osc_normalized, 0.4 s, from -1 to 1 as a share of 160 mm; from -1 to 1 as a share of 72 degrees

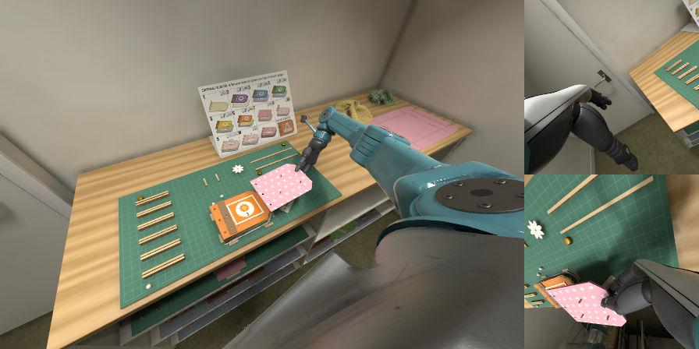R 415 -425 98, -27 96 -8, -1 -8 -100, 0, tips 16 39 124, 21 52 126, 4 53 124. L 361 417 410, 0 0 -100, -100 0 0, 96, tips 15 12 123, 21 -106 124, 4 -106 125. Base. Head -37 47. Camera 122 -48 571, 54 -41 -73, -60 -80 0

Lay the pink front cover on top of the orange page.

[-0.003, 0.002, 0.004, 0.000, 0.000, 0.000, 1.00, 0.000, 0.000, 0.000, 0.000, 0.000, 0.000, 0.000, 0.000, 0.000, 0.008, 0.002, -0.156, 0.000, 0.000, 0.000, -1.00, 0.000, 0.000, 0.000, 0.000, 0.000, 0.000, 0.000, 0.000, 0.000, 0.000, 0.000, 0.000, 0.000, 0.000]
